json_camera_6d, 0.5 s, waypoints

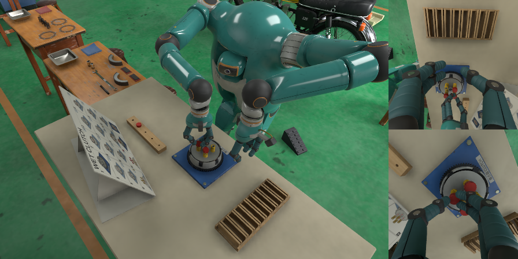R 15 44 979, -2 68 73, 99 -6 8, 10, tips 0 -14 145, 12 12 146, -12 13 146. L 151 76 819, 0 69 72, -76 47 -45, 27, tips 0 23 145, 12 -22 146, -12 -22 146. Base. Camera 848, 1 -69 -72
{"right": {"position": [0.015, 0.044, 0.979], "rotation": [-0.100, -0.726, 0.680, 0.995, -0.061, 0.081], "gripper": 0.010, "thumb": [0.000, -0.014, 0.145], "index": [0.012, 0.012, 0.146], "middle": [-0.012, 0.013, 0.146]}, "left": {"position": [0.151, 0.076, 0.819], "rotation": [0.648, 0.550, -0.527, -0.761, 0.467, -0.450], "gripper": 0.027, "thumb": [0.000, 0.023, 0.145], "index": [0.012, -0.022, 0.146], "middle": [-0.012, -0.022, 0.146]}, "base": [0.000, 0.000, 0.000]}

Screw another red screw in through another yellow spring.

{"right": {"position": [0.017, 0.043, 0.979], "rotation": [0.887, -0.326, 0.328, 0.462, 0.652, -0.601], "gripper": 0.000, "thumb": [0.000, 0.007, 0.135], "index": [0.012, -0.002, 0.140], "middle": [-0.012, -0.004, 0.140]}, "left": {"position": [0.151, 0.076, 0.819], "rotation": [0.648, 0.550, -0.527, -0.761, 0.467, -0.450], "gripper": 0.028, "thumb": [0.000, 0.024, 0.145], "index": [0.012, -0.022, 0.146], "middle": [-0.012, -0.021, 0.146]}, "base": [0.000, 0.000, 0.000]}
